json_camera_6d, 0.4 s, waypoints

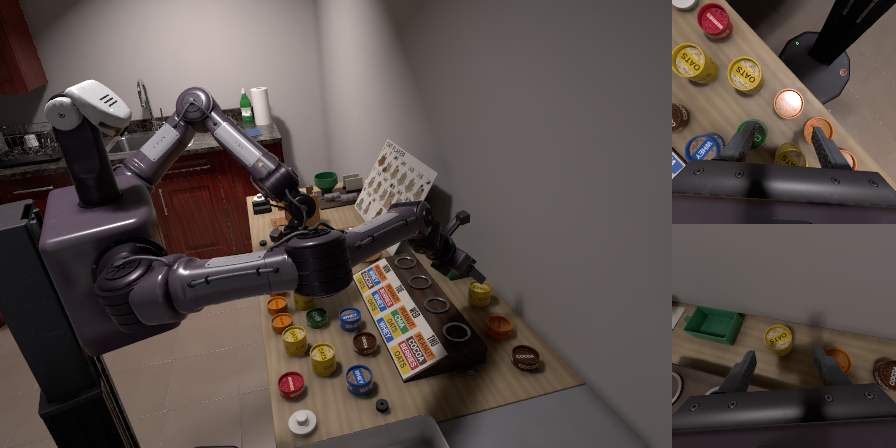R 324 116 1055, 65 45 62, 51 36 -78, 72. L -113 158 1090, -12 97 19, -82 -21 54, 72. Base. Camera 735, -7 -89 -45
{"right": {"position": [0.324, 0.116, 1.055], "rotation": [0.573, -0.820, -0.008, 0.505, 0.360, -0.784], "gripper": 0.072}, "left": {"position": [-0.113, 0.158, 1.090], "rotation": [-0.562, 0.086, -0.822, -0.818, -0.205, 0.538], "gripper": 0.072}, "base": [0.000, 0.000, 0.000]}

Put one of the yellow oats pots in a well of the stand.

{"right": {"position": [0.373, 0.136, 1.115], "rotation": [0.505, -0.858, -0.096, 0.473, 0.368, -0.800], "gripper": 0.072}, "left": {"position": [-0.103, 0.147, 1.125], "rotation": [-0.211, -0.167, -0.963, -0.975, -0.034, 0.219], "gripper": 0.072}, "base": [0.000, 0.000, 0.000]}
